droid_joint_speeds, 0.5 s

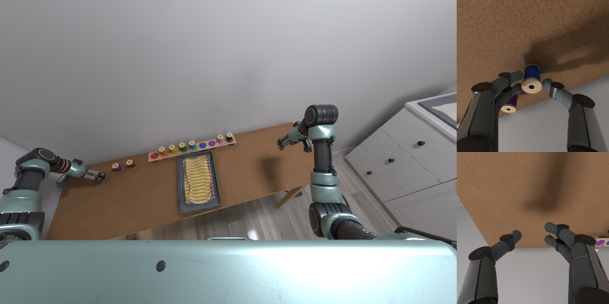R joints 20 11 104 17 -109 -101, 543 -272 170, 24 8 -97, -29 96 1, 37, tips 0 -28 145, 12 27 147, -12 27 146. L joints 17 52 46 63 -71 -152, 455 653 39, 23 -10 -97, 42 91 0, 31, tips 0 25 145, 12 -24 146, -12 -23 146. Torso joints 763. Base. Head 0 56. Camera 124 1 732, 56 0 -83, 0 -100 0

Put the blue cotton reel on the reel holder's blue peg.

[0.00, 0.00, 0.00, 0.00, 0.00, 0.00, 0.70, 0.000, 0.000, 0.000, 0.000, 0.000, 0.000, 0.000, 0.000, 0.000, 0.00, 0.00, 0.00, 0.00, 0.00, 0.00, 0.81, 0.000, -0.001, 0.000, 0.000, 0.000, 0.000, 0.000, 0.015, 0.000, 0.000, 0.000, 0.000, 0.000, 0.00, 0.00]
